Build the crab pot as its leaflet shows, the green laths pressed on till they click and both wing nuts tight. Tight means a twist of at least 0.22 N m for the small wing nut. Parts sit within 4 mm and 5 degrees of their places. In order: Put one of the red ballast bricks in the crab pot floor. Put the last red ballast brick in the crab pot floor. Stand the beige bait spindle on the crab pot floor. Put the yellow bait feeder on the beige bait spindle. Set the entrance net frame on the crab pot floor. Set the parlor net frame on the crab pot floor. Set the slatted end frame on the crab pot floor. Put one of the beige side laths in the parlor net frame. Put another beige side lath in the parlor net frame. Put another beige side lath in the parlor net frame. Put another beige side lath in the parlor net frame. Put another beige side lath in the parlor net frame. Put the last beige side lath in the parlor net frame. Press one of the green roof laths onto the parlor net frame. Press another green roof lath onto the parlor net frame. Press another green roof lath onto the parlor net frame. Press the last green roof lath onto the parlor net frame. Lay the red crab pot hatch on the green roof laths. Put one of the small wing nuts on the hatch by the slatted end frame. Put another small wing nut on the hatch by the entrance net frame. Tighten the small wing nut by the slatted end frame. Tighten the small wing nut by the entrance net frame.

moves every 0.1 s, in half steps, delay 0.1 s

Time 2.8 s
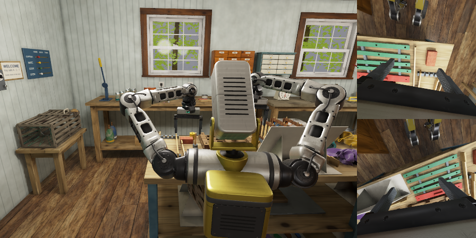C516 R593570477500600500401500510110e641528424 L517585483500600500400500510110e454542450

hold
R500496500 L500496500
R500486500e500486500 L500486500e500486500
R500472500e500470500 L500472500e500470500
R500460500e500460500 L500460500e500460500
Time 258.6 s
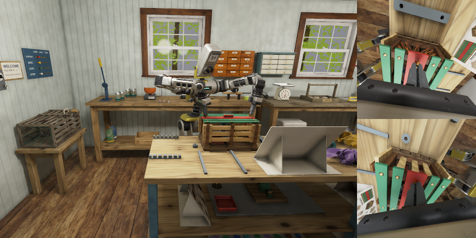C516 R553588584523596514447501585003e473531601 L635587587482598499504500400003e660530658

hold
hold
L500504500500538500500
L500504500500578500500
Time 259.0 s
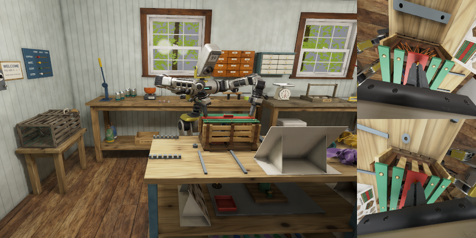C516 R553588584523596514447501585003e473531601 L635588587482598499504500400003e660530658

L500504500501592499500e475510474
L499504501500592500500
L501504501500592500500
L501504501500586500500
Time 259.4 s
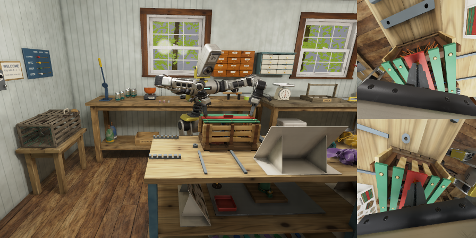C516 R553588584523596514447501585003e473532601 L635588587485598510444500417003e655533653

L500504500500554500500
hold
L500504500500504500500
hold
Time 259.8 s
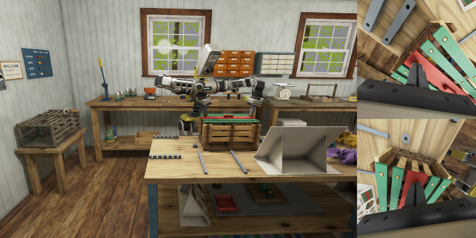C516 R553588584523596514447501585003e473532601 L635588587490598515416500446003e652534650

L500500500500500500500
hold
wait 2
R500504500501500501540 L500500500500500500540
R500504500501500501540 L500500500500500500540
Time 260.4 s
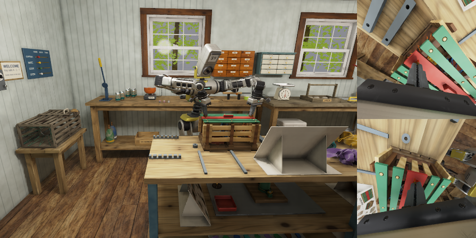C516 R553588584523596514447501585003e473532601 L635588587490598515416500446003e652534650

R501500499500500500525 L500500500500500500538
hold
R500498500499496499500
R500500500497462503500 L500502500494520497500
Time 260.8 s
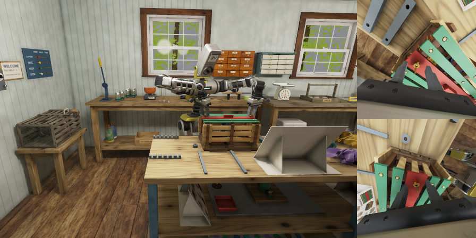C516 R553588584522596514447500585045e473532601 L635588587490598515416500446046e652534650

R499502499493420507500 L501504501488546495500
R500502500490400508500 L503502500487560494500
R500500500490394505500 L501500499486562495500
R499500499489392503500e535496488 L499500499484560497500
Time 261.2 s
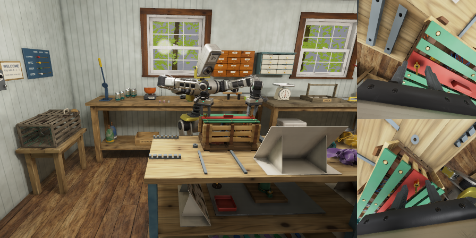C516 R553588584510598518413500549045e479532598 L635589587497599510404500473046e654533652

R499502499489394501500 L500500500484558499500
R499500499489394498500 L500500500490540502500
R499500499488394495500
R500500500490394493500e500500500 L500502500500502500500
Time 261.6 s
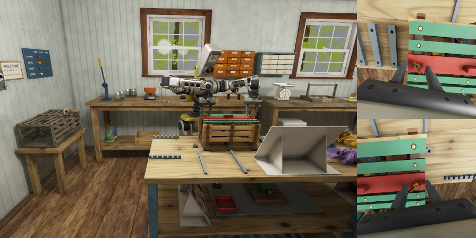C516 R553589583496599512405500470045e485532595 L635588587500600500401500513046e658533656

R500500500491394492500
R500500500492394490500
R500502500495396490500
R500502500498430493500
